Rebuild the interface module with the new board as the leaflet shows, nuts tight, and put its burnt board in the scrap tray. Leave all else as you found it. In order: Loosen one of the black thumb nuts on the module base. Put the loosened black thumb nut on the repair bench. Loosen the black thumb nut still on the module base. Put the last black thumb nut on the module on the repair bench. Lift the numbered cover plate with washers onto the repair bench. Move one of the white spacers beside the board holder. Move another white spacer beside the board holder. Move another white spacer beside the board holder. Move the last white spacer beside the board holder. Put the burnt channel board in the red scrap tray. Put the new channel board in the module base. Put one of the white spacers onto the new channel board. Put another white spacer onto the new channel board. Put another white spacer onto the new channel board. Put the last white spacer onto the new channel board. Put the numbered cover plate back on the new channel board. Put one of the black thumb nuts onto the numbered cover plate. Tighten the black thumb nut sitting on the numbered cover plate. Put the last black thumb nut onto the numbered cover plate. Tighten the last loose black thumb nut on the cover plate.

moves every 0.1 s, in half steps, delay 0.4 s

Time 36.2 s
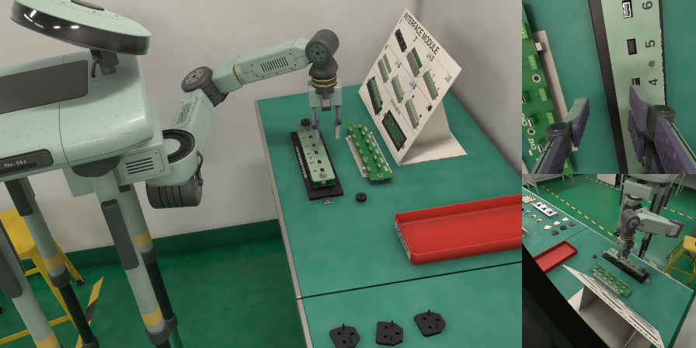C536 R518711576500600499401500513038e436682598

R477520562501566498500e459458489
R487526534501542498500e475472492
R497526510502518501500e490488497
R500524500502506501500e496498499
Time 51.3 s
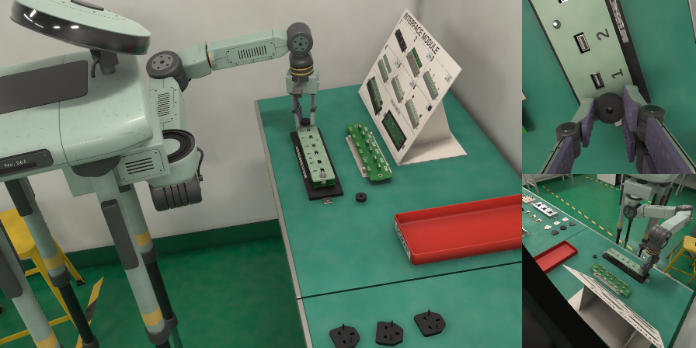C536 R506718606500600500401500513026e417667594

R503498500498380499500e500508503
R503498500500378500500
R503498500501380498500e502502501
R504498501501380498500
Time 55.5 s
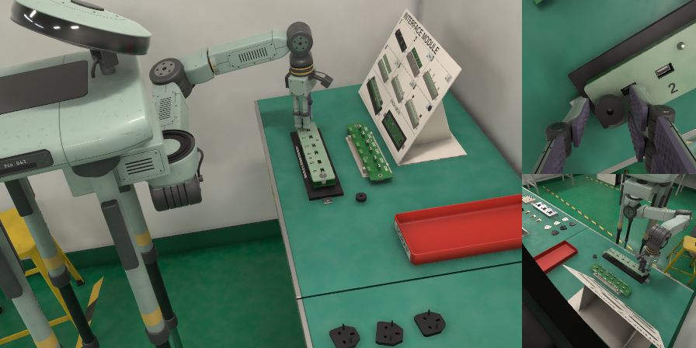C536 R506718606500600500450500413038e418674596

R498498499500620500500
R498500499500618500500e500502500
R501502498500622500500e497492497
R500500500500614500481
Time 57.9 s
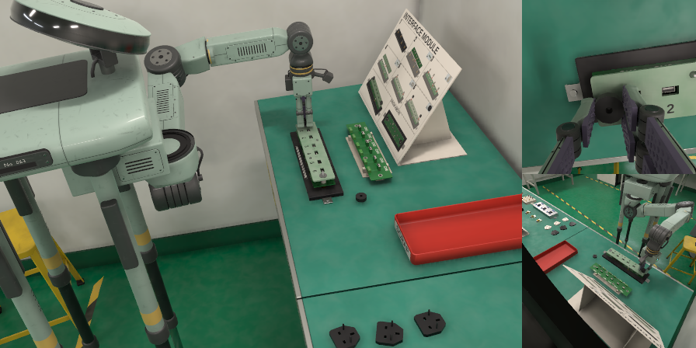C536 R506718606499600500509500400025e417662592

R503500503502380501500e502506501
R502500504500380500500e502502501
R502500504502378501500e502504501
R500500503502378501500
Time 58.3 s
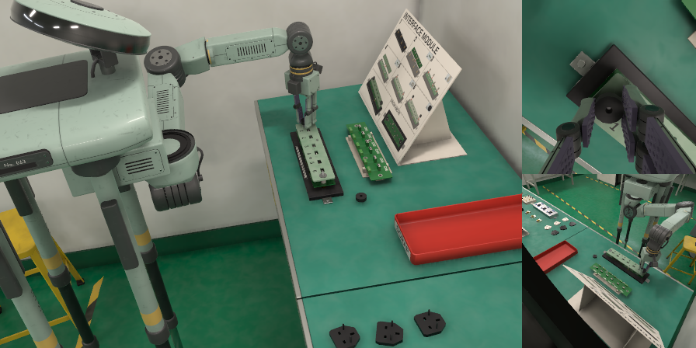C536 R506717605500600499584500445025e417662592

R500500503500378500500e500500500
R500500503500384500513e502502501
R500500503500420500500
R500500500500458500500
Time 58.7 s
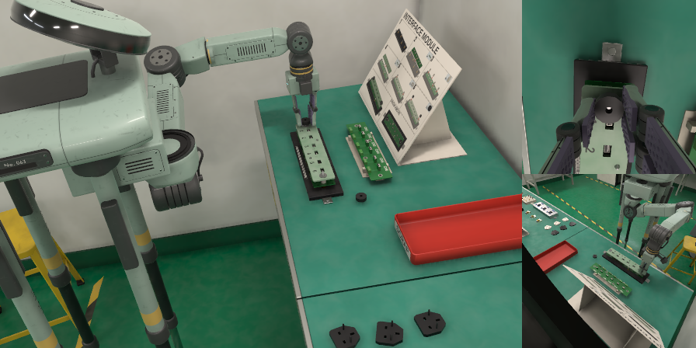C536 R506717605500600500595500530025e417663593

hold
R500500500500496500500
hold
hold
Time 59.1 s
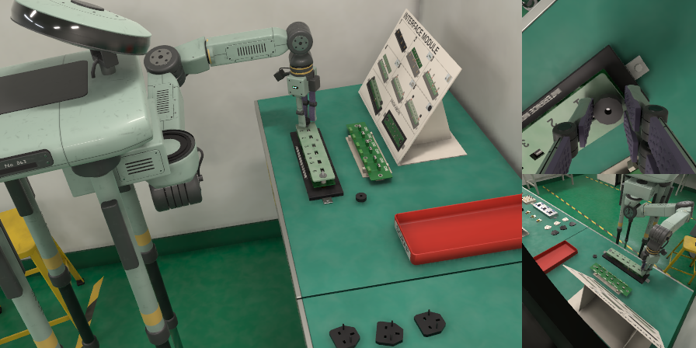C536 R506717606500600500546500589033e417662592

R500500500500550500500
R500500500500600500500
R500500500502620501500e504538514
R500500500502620501500
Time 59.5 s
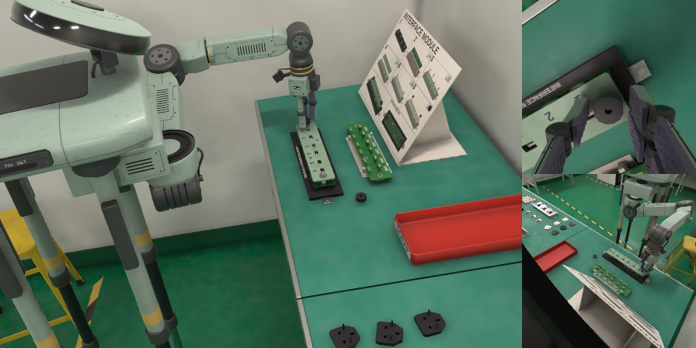C536 R506717606500600500539500592038e417661592

R500502500500618500500
R499502502500620500500
R499500502500618500500
R500500500500622500500
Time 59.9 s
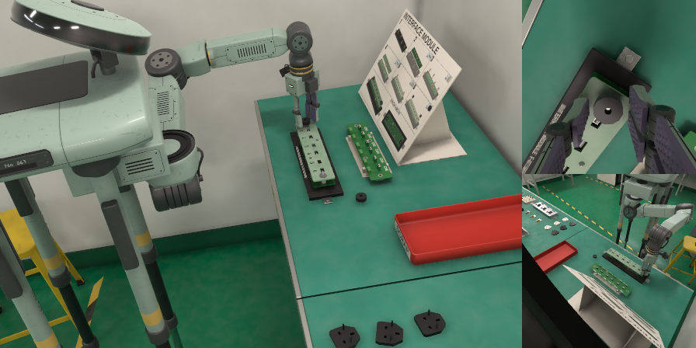C536 R506717606500600500584500555038e417666594

R500500500500620500500e503498500
R502500501502620501500
R502498501502620501500
R501500498500620500500e498494499
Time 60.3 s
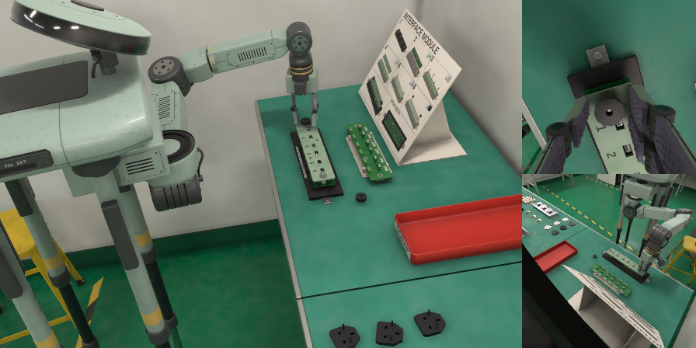C536 R506718606500600500596500470038e417672596

R500502500500620500500
R500500500500620500500
R502500501500618500500e498496499
R500500500500622500500e495486496
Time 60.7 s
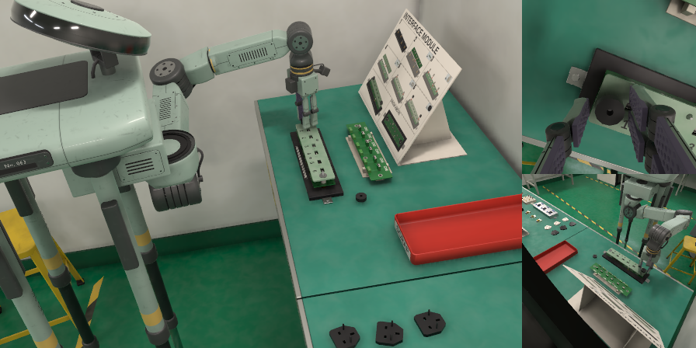C536 R506717606500600500537501407038e418674596

R498498499500620500500
R501500498500620500500e500500500
R503502500500618500500e501492498
R500500500500618500500
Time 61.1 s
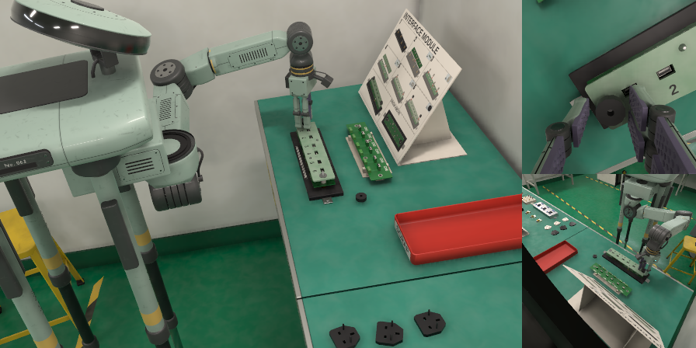C536 R506718606500600500452500413038e418673596

R500500500500622500500e503510503
R500500500500622500500e501494498
R498500499502620501500
R498500499502612501481
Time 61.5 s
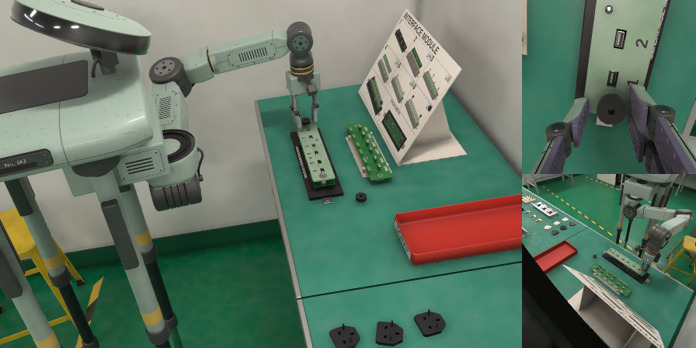C536 R507718606500600500402500482038e418672596

R500502500500582500500
hold
R500498500500470500500
R500498500500416500500e500476494
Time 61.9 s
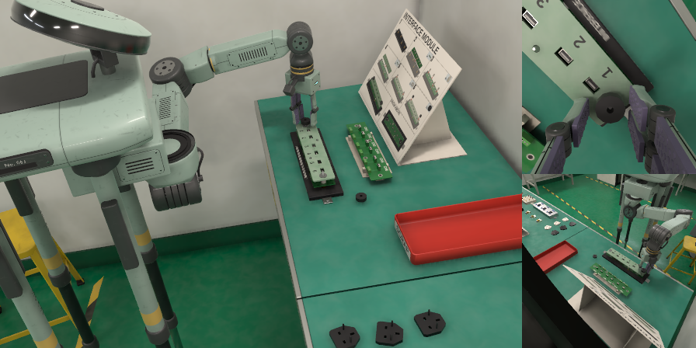C536 R506717606500600500424500565038e418673596

R500498500500394500500
R500498500500390500500
R500498500500388500490
R500498500500388500500
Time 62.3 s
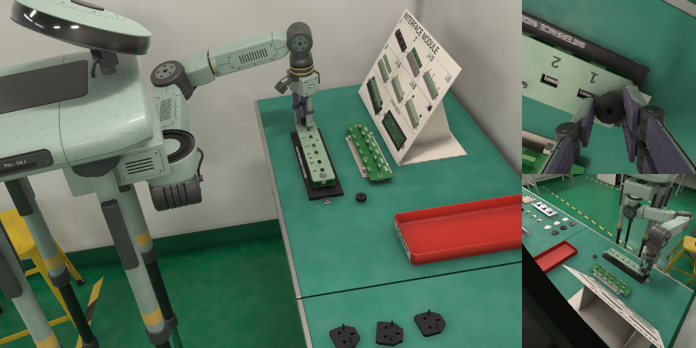C536 R506718606500600500443500582026e418675596

R500498500500388500500
R501498498498386499500
R501498498500386500500
R503498500500386500500e501482493
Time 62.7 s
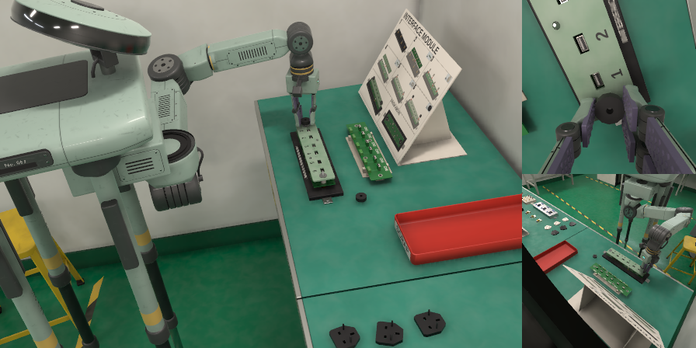C536 R506718606500600500401500515026e417669595

R503498500500386500500e500494497
R503498500500386497500e498496499
R503498500501388498500e499504502
R503498500501388498500
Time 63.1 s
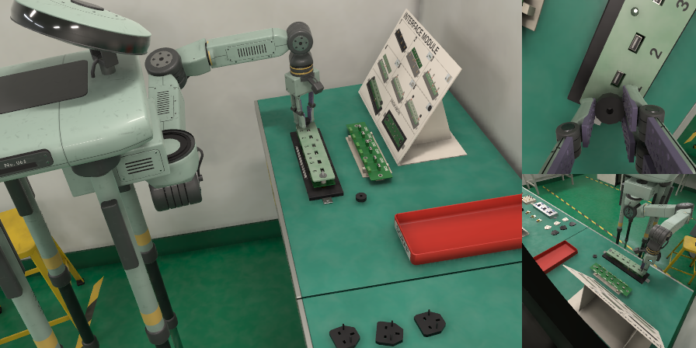C536 R506718606500600500422500438025e417664593

R503498500501388498500e500500500
R504498501501390498500e500506503
R504498501501386498500e500500500
R504498501501386498500e499504502
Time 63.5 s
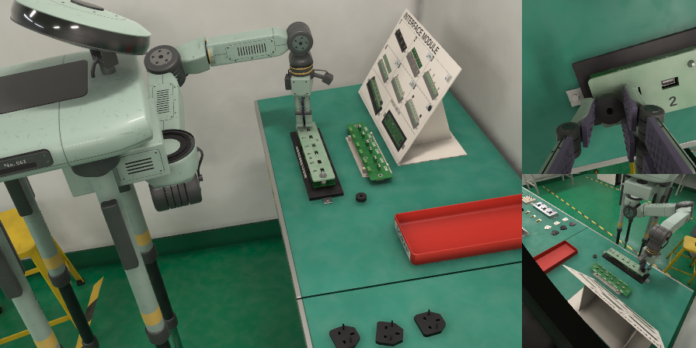C536 R506718606499600500494500400025e417663593

R503498503501388498500
R503498503501388498500e500500500
R503498503501388498500e502504501
R503498503500388500500
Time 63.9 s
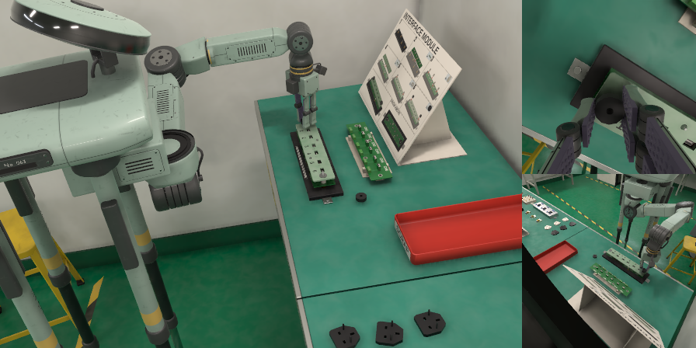C536 R506718606499600500570500429025e417663593

R503498503503388500500e502502501
R503498503503386500500
R502500501500386500500e501488496
R500500503500396500500
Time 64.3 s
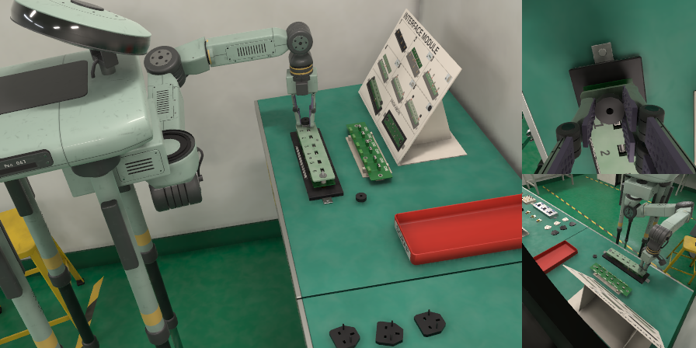C536 R506717605500600499600500504025e417663593

R500498503500434500500
R500494503
hold
hold
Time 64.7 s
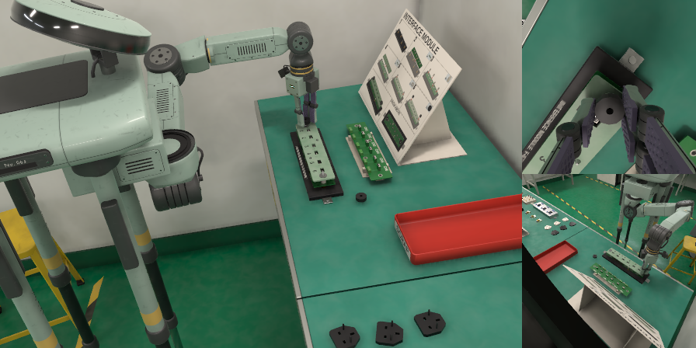C536 R506717605500600500564500576025e417661592

hold
R503484505500504500500e505510504
R511472512500510500500e515522510
R537474537503526500500e545526515
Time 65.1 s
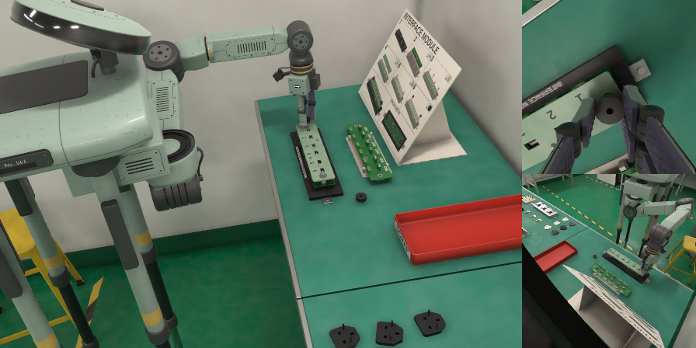C536 R506717606500600500540500592025e417659591

R559492557502540501500
R571518568500548500500
R570542566501552498500e579530506
R551566548503552500500e556534505
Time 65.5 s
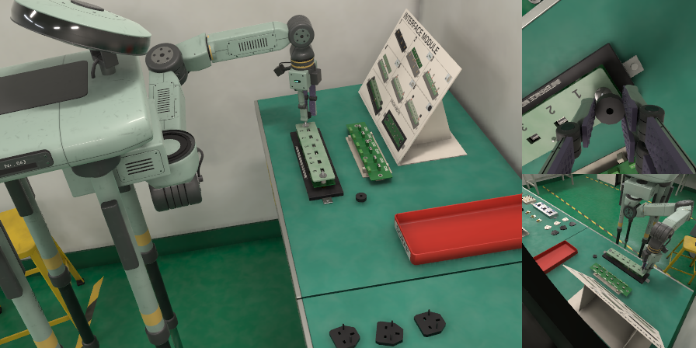C536 R508713608500600500545500589025e418661592

R529582527503548500500
R512572513503534497500
R503546505501518498500
R499520502500508500500
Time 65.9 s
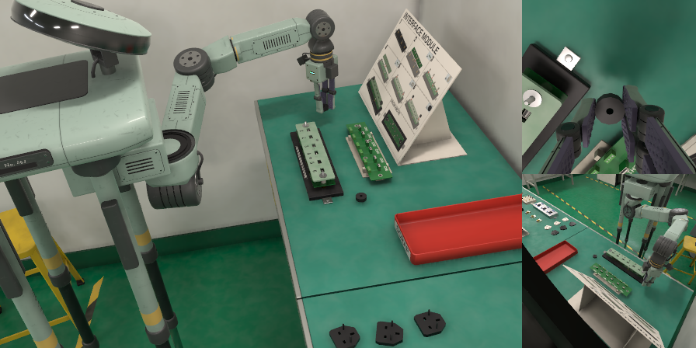C536 R522718621500600499573501568025e435667595

R501508498
hold
hold
R500500500500500500513
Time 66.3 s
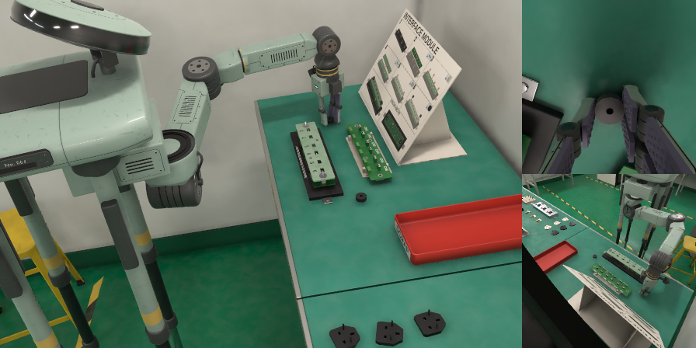C536 R525731624500600500586500552025e439674596

hold
hold
hold
hold
hold
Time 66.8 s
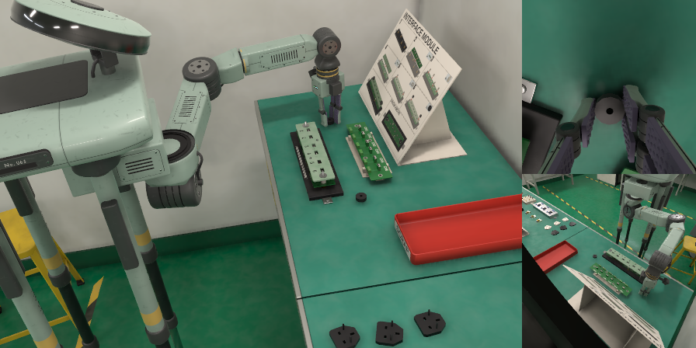C536 R525731624500600500586500551028e439675596

R500496500
R500486500
R500472500500502500528
R500458500500504500500
R494452485500508500500
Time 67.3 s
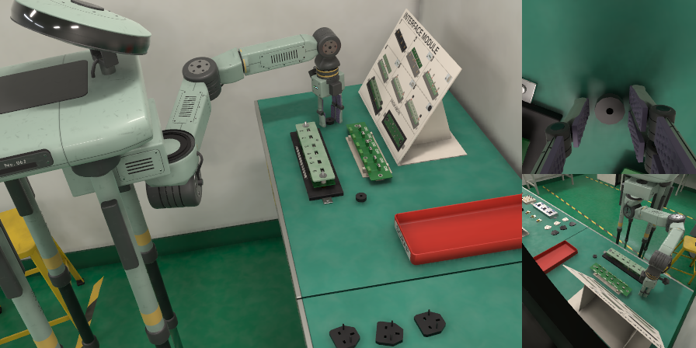C536 R525731624500600500586500551038e439675596

R488450458500514500500
R478458427500520500500
R467476394500526500500
R459494374500528500500
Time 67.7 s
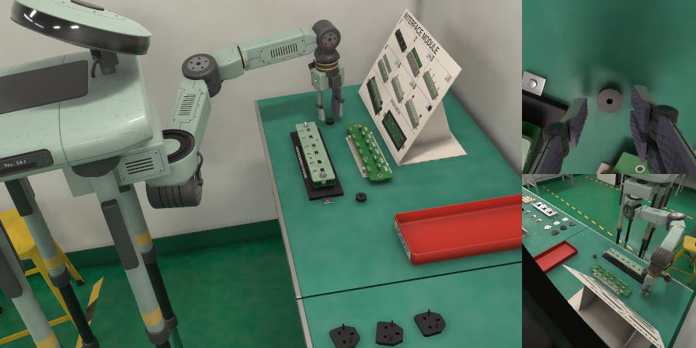C536 R525724623500600500587500549045e439672595

R459500366499528502500
R461502373499526502500
R463502380497526500500
R472510409496520502500
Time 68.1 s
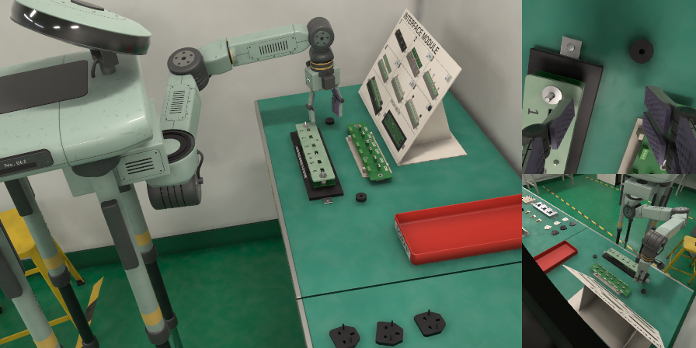C536 R519717605501600501594499534066e431666595

R484524447496512502500
R494526476497506500500e500518506
R498514493e500516506
hold
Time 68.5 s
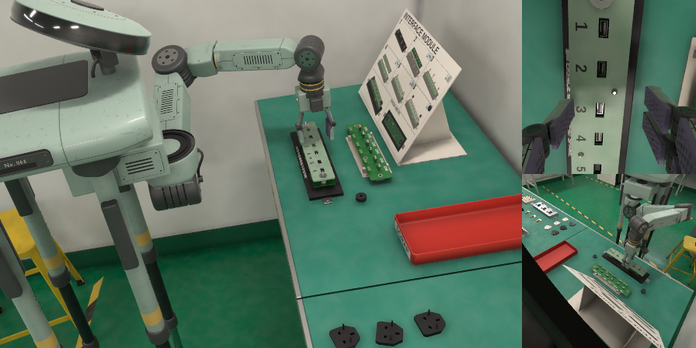C536 R511717579501600501599499516066e422663593

hold
hold
R500500500500500500481
hold
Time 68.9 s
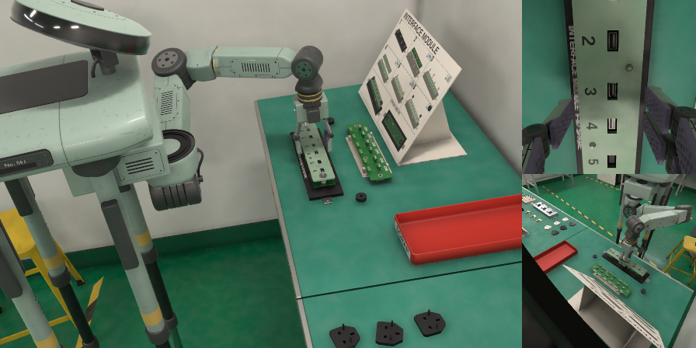C536 R510721575500600500599500512067e421666594

hold
hold
hold
hold
hold
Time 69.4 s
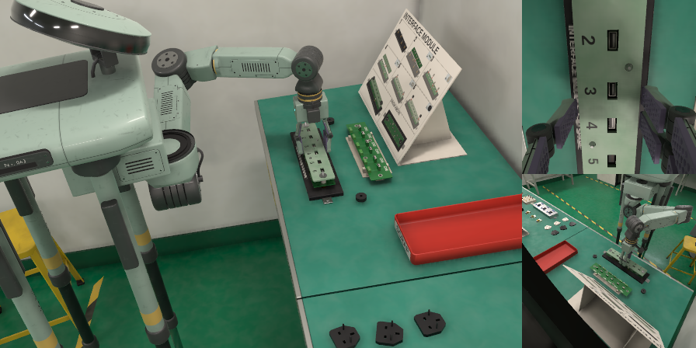C536 R510721575500600500599500512057e421666594

hold
R500496500
R500486500
R502478501
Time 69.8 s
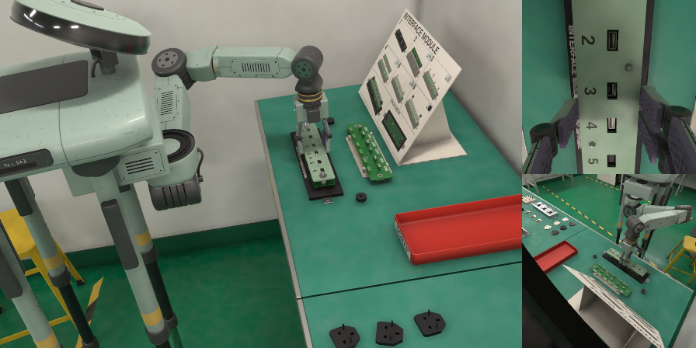C536 R510721575500600500599500512056e421666594

R500476500
R498478506
R491480516
R483488530
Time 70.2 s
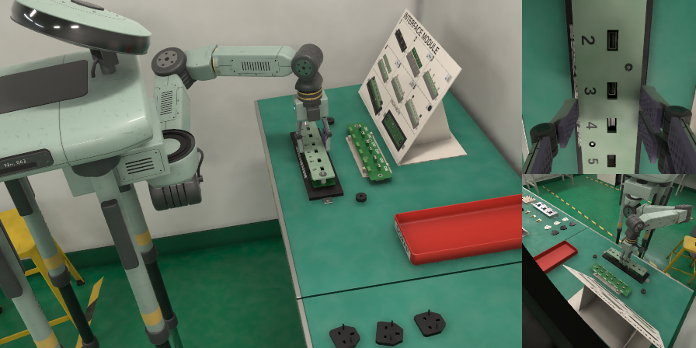C536 R510719575500600500599500512056e421665594

R474494543
R469498555
R466500563
R463502566
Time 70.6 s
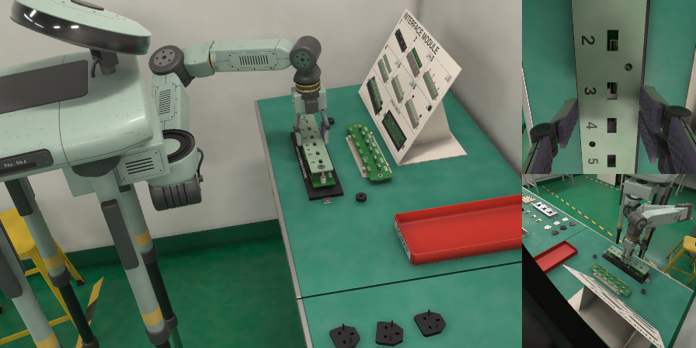C536 R509715577501600500599499512056e420663593

R462500564
R463500563
R466502563502500501500
R464508564
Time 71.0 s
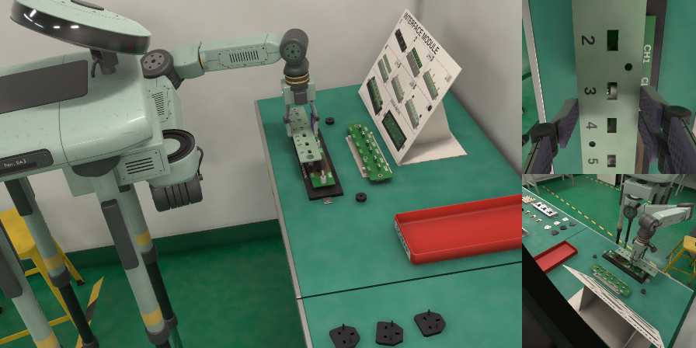C536 R502714589501600500599499512056e413665593

R464512564
R464522561
R468532557
R473542548e482532503
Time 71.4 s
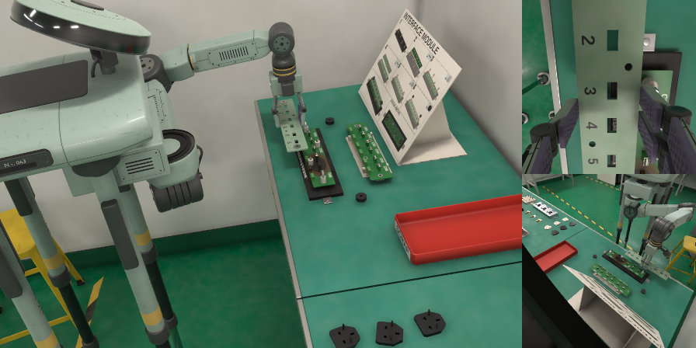C536 R494715603500600500599500512056e405667592

R479548534
R488548521
R494538510
R497528503
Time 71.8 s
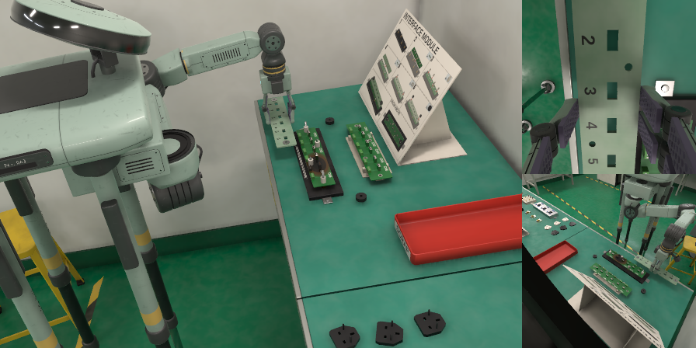C536 R486720615500600500599500512056e400671592

R500516500
R500508500
R500506500
R500504500
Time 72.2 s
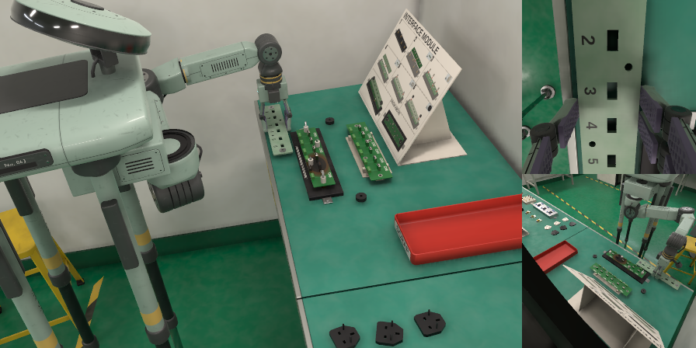C536 R484730619500600500599500512056e398677592

hold
hold
R500502500500500500510
R500502500500500500508
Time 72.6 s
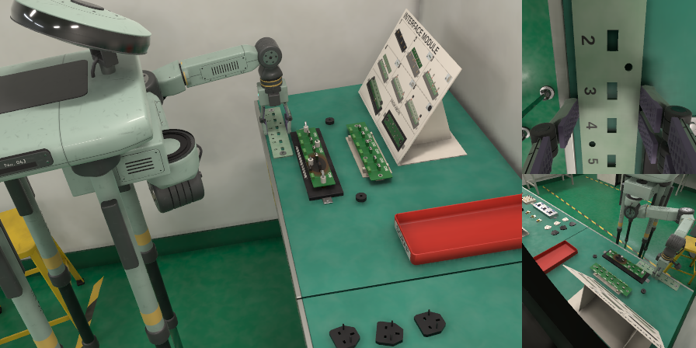C536 R484732619500600500599500512056e398678593

hold
hold
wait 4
R500490500500500500460
R500472500500498500460
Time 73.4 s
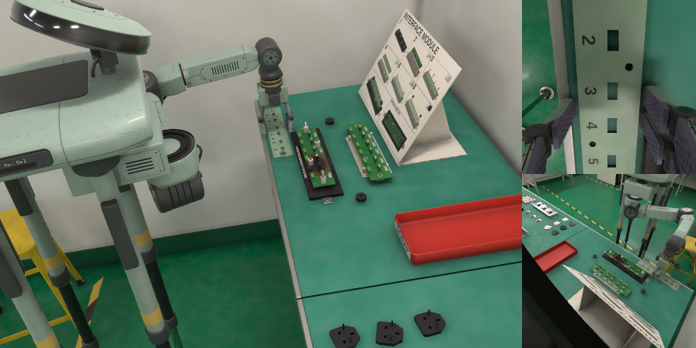C536 R484732619500600500599500512064e398678593

R500450500500494500461
R500432500500490500500
R509432495500488500500
R523444485500488500500
R539464475499488502500
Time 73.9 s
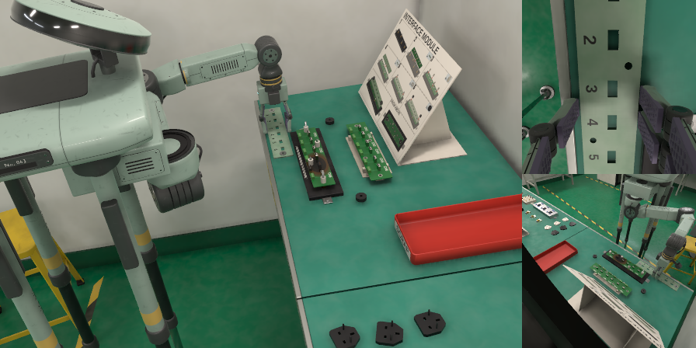C536 R484729619500600500599500513054e398677592

R555482465499488502500
R565494460500486500500
R566500459500486500500
R558506462500488500500
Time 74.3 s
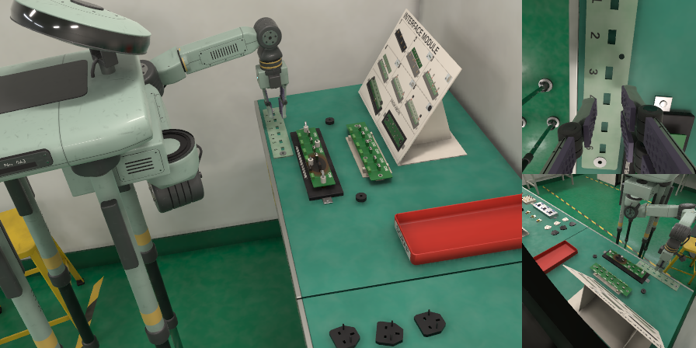C536 R486716618500600500598500521022e401670591

R550514469500490500500
R532524480500492500500
R512534492
R503536497
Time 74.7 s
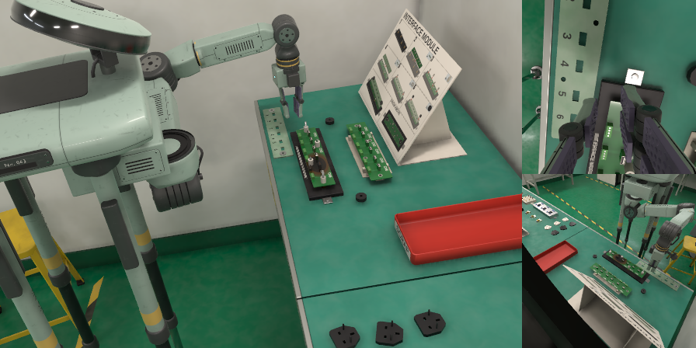C536 R499714610500600500595500530022e411666593

R500528500500500497500
R500518500
hold
hold
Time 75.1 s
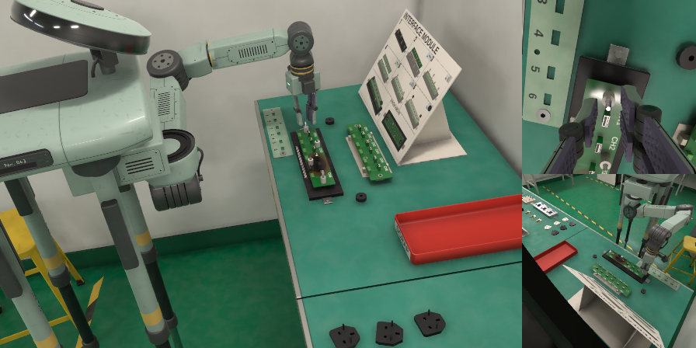C536 R506719606499600500594501535022e417667594

hold
R500500500500500500485
hold
hold
